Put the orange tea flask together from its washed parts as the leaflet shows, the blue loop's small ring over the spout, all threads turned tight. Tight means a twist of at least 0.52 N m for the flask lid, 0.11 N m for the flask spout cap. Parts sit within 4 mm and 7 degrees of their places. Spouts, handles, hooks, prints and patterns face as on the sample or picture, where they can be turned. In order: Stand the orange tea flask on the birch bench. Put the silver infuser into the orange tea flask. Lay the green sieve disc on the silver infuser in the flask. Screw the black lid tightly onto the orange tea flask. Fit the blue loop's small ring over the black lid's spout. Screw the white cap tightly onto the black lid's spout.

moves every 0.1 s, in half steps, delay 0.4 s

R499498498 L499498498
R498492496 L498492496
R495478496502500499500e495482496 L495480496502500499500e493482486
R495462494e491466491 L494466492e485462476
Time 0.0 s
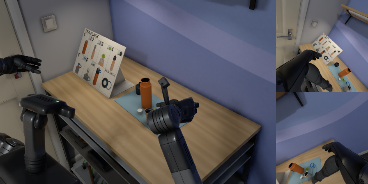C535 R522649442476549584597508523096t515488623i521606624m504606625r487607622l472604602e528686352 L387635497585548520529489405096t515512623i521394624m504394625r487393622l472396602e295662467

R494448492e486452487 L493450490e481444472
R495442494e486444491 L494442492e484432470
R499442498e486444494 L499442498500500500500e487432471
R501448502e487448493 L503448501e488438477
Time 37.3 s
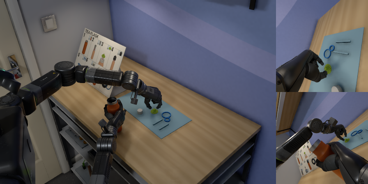C535 R452697505452497588587488548025t525539622i520600625m503559622r485566623l469611598e441718376 L505717525501596529400500502008t515469625i516436626m506457574r490460566l479461560e404660523

L499496498t501496499i501505499
Lt501491497i501510496m500500498r500499498l500499498
Lt502486494i503515493m500500497r500500497l501500497
Lt502486495i502511494m500500497r500500497l501499497
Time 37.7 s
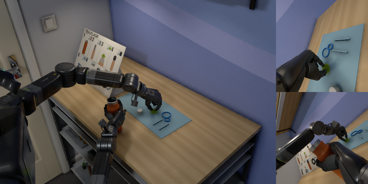C535 R452697505452497588587488548025t525539622i520600625m503559622r485566623l469611598e441718376 L505720525501596529400500502002t515466625i516442626m506457574r490460566l479461560e404661523

Lt501491497i501507497m500500497r500500497l501499497
Lt501494498i500506498m500500497r500500497
Lm500500497r500500497l500500498
L499490498m500500497r500500497l500500498
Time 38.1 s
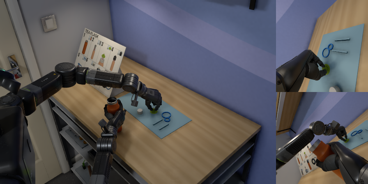C535 R452697505452497588587488548025t525539622i520600625m503559622r485566623l469611598e441718376 L505720525501596529400500502000t515465624i517444626m506456572r490460564l479461558e404661523

L499480498m500500497r500499498
L499458498
L498434497
L487412490m500499499r499499499l500499499e486462508
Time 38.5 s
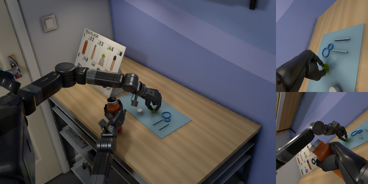C535 R452697505452497588587488548025t525539622i520600625m503559622r485566623l469611598e441718376 L505720525501596529400500502000t515465624i516443626m506456569r490460560l479460555e404661523

L469402479e473458513
L447404467e456462518
L432416457e449468519
L424424453t502492498i501509497m500500499r500499499
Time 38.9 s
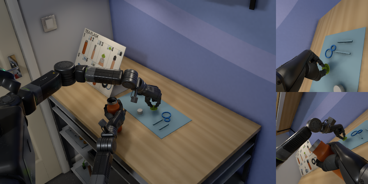C535 R452697505452497588587488548025t525539622i520600625m503559622r485566623l469611598e441718376 L505711525501596529400500502001t515465624i516443626m506456566r490459559l479460554e403657524

L418430449t502490497i502510496m500500498l500500499
L417434447t502489497i502512496r500499498
L416436446t502487496i502513495m500500498l500499499
L414438447t502486496i502514495r500499499
